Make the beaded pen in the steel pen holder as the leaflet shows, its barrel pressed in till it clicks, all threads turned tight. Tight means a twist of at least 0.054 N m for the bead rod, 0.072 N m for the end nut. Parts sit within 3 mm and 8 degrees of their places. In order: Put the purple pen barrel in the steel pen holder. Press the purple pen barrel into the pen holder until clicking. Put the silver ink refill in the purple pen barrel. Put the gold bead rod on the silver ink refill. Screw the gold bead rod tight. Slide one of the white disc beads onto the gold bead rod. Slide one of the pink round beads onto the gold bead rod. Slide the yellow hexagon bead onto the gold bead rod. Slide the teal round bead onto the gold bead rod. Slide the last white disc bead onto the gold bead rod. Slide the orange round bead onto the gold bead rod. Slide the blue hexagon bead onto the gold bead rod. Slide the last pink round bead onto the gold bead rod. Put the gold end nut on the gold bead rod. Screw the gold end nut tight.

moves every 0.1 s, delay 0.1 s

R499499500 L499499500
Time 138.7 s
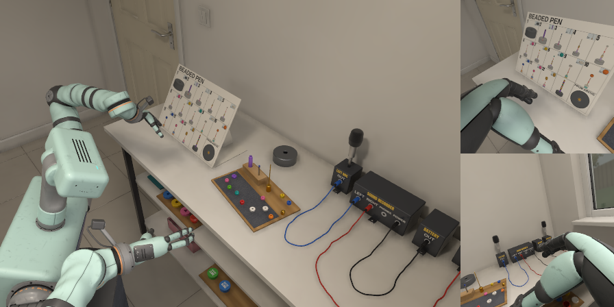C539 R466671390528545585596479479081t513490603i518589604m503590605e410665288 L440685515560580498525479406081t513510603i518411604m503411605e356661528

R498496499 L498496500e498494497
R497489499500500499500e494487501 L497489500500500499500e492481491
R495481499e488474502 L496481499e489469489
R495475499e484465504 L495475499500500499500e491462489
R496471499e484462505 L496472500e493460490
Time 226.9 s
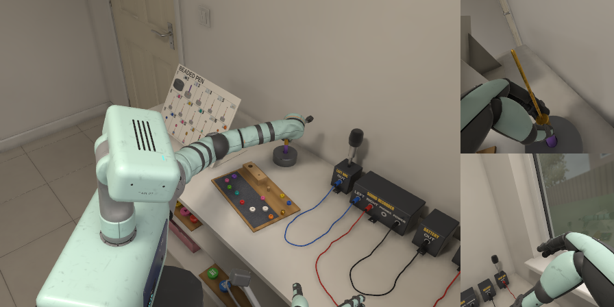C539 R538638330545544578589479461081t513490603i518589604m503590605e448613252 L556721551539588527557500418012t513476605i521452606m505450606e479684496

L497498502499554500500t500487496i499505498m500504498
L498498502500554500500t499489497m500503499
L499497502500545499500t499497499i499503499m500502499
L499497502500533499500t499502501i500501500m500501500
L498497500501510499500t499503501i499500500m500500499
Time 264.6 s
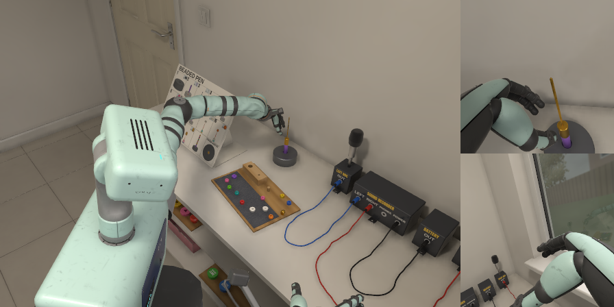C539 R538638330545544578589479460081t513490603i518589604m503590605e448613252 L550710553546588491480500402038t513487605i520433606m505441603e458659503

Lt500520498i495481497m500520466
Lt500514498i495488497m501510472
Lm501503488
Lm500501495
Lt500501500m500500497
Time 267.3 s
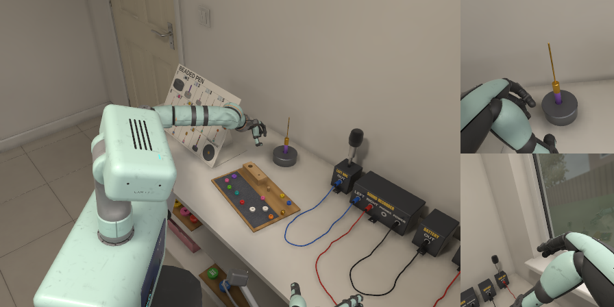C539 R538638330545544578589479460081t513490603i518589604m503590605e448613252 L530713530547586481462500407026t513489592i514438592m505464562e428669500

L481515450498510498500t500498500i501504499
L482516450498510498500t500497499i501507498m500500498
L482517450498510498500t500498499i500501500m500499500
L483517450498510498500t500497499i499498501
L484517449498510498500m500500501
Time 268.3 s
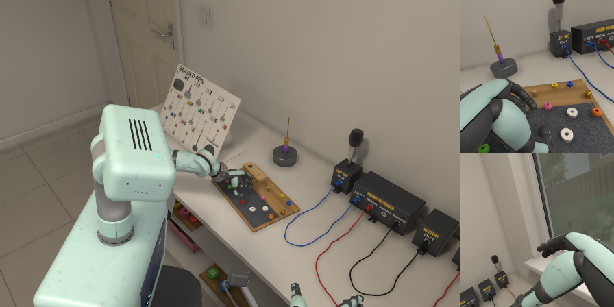C539 R538638330545544578589479460081t513490603i518589604m503590605e448613252 L515733482544582463436500423017t513482590i514440592m505464562e406690482

L503510495
hold
L499499500
hold
L500499499
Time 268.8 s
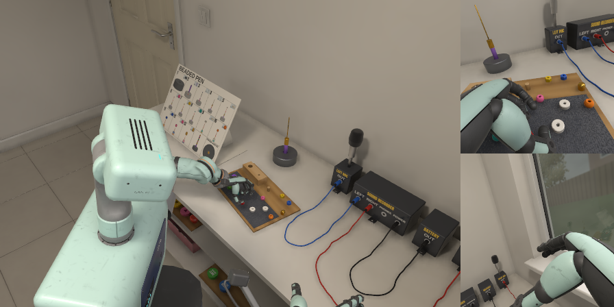C539 R538638330545544578589479460081t513490603i518589604m503590605e448613252 L516736481544582463435500424017t513482590i514440592m505464562e407692482

L504506497
L508513494
L509516492
L509516493
L507512494
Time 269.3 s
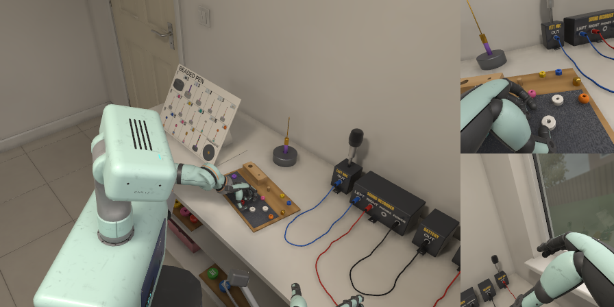C539 R538638330545544578589479460081t513490603i518589604m503590605e448613252 L520743478544582463435500424017t513482590i514440592m505464562e411700480

L505508495
L502504497
hold
Lt500498500i500503500
Lt501496500i501505500
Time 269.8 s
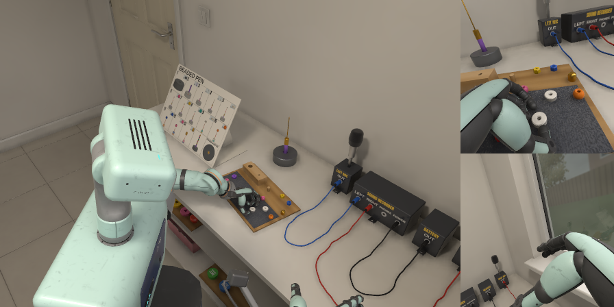C539 R538638330545544578589479460081t513490603i518589604m503590605e448613252 L521745477544582463435500424017t514481590i514440591m505464562e413703479

hold
Lt500496501i500505501
Li500504501
Li500505500
Lt500497500i501505500
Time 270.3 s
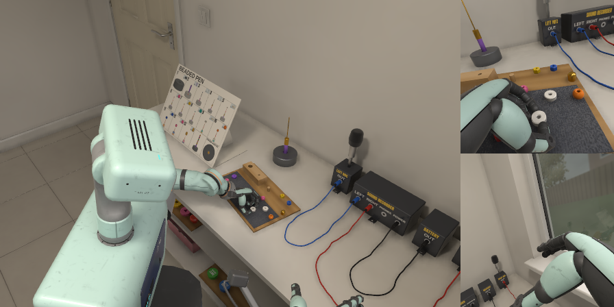C539 R538638330545544578589479460081t513490603i518589604m503590605e448613252 L521745477544582463435500424009t515477591i515447592m505464562e413703479

Lt499500499i500501499
Lt500498498i501502498m500500498
Li501503498m500500497
L499499500t500496499i500504499
Lm500500497
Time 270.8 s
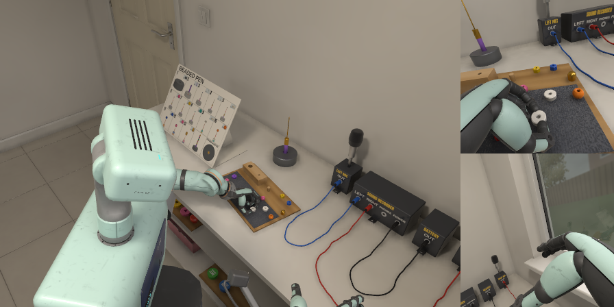C539 R538638330545544578589479460081t513490603i518589604m503590605e448613252 L521745477544582463435500424007t515476590i515448591m505464560e413703479

hold
hold
L499495500t500498499m500500497
L499489501
L500482503
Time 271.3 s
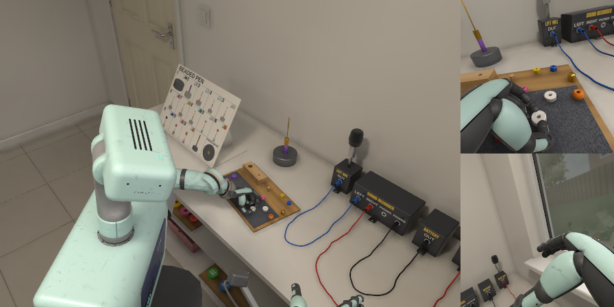C539 R538638330545544578589479460081t513490603i518589604m503590605e448613252 L521743477544582463435500424007t515475590i515448592m505464556e413702479

L502477507500499500500t499500500i501503499m500499500
L508474518500496500500
L513473531500493500500m500500501
L515473539500492499500t500499499m500500501e516483519
L516474541501492499500e517482519
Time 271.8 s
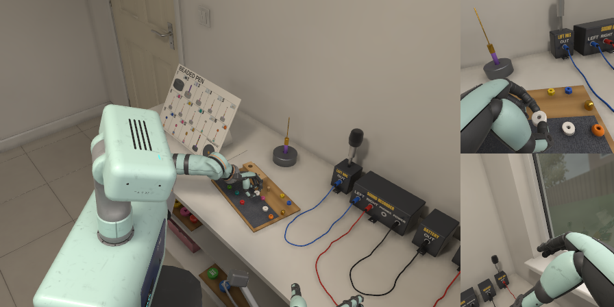C539 R538638330545544578589479460081t513490603i518589604m503590605e448613252 L527730490547582466442499419008t514476591i515448592m505463556e418694488

L516474541501492500500
L516474540500492500500
L516474540500491500500
L515474540501491500500t501498499
L515474540501492499500t501497499i500504498
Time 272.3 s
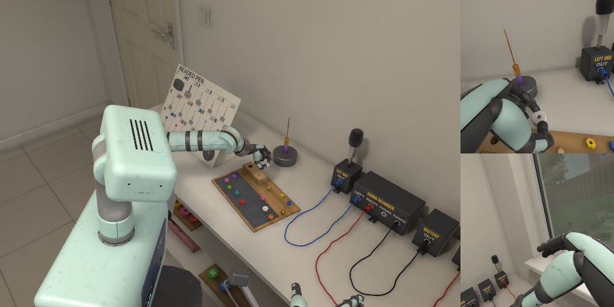C539 R538638330545544578589479460081t513490603i518589604m503590605e448613252 L536717513551582474455499411008t515476590i515448592m505463556e429685497

L516474540501492499500i500505498m500500499
L516474540501491500500t500497499m500500498
L515474540501491500500
L515474540501491500500
L516474540501491500500
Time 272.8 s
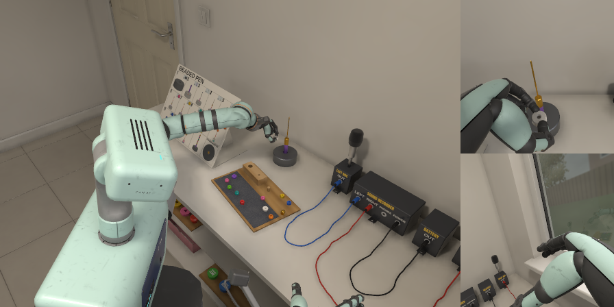C539 R538638330545544578589479460081t513490603i518589604m503590605e448613252 L545704535554582482469499405008t515476591i515448592m505463555e442676502

L515476538501492500500
L513478534501493500500
L509482526501494500500
L505488517501496500500
L502493508501498500500
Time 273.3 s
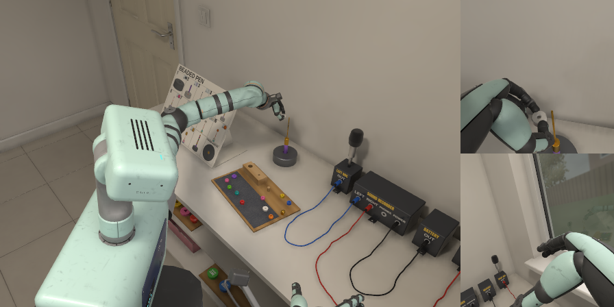C539 R538638330545544578589479460081t513490603i518589604m503590605e448613252 L552694552556582488480499402008t515476591i515448592m505463554e455668503

Lt500498499i501504498
Lm500500501
Lm500500502
hold
Li500503499
L499499499
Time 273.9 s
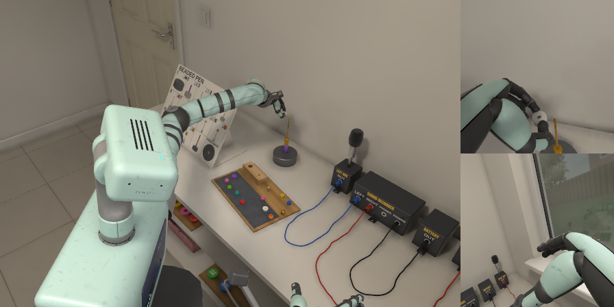C539 R538638330545544578589479460081t513490603i518589604m503590605e448613252 L553693553556582489481500402008t515476591i515448592m505463556e456668503

L499500499
hold
hold
hold
L508498497
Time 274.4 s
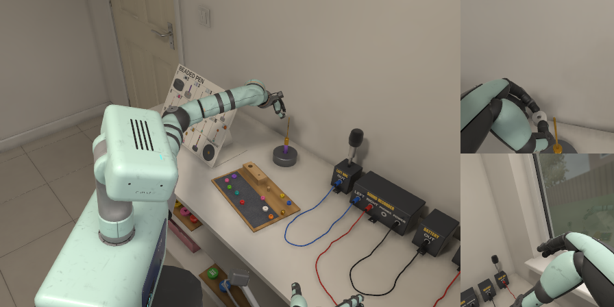C539 R538638330545544578589479460081t513490603i518589604m503590605e448613252 L553694553556582489481500402008t515476591i515448592m505463556e456668503

L515499496
L512503496
L505508498
L500511499
L498514499
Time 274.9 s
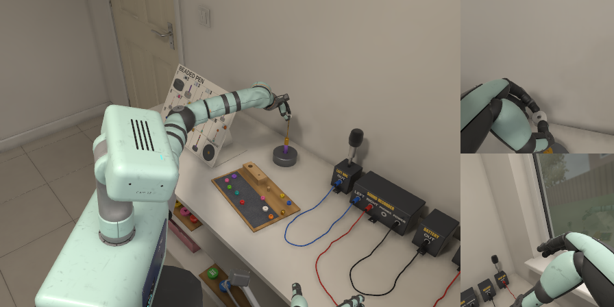C539 R539638330545544578589479460081t513490603i518589604m503590605e448613252 L558697552556582489481500402008t515476591i515448592m505463556e461668503

L498522499
L499528499
L499532499
L499532499
L499527499
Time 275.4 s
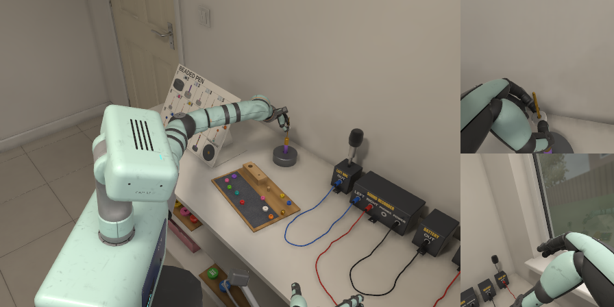C539 R538638330545544578589479460081t513490603i518589604m503590605e448613252 L558712552556582489481500402008t515476591i515448592m505463556e461677502

L499520499
L498510499
hold
hold
hold
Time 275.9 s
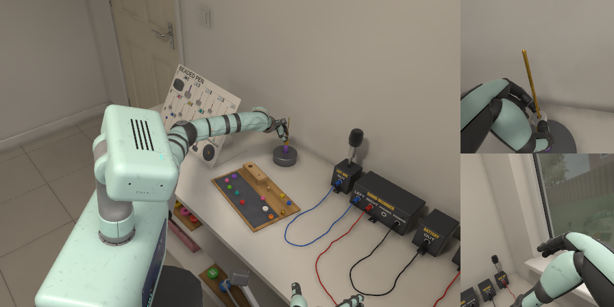C539 R538638330545544578589479460081t513490603i518589604m503590605e448613252 L558720552556582489481500402008t515476591i515448592m505463556e461680501

hold
hold
L499497499
hold
L499497500e500496500
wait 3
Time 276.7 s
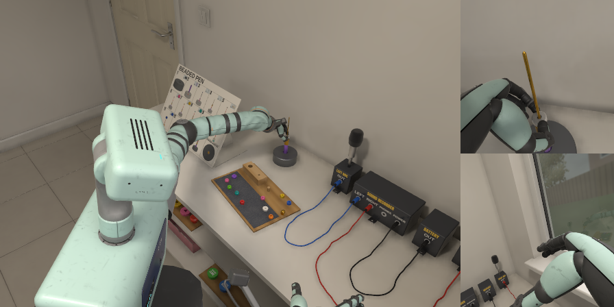C539 R538638330545544578589479460081t513490603i518589604m503590605e448613252 L558720552556582489481500402008t515476591i515448592m505463556e461679501

Lt499499500i500502499
Lt499500500i500501500
Lt500501500i500499500
Lt500502500i500498500
Lt500503500i500497500
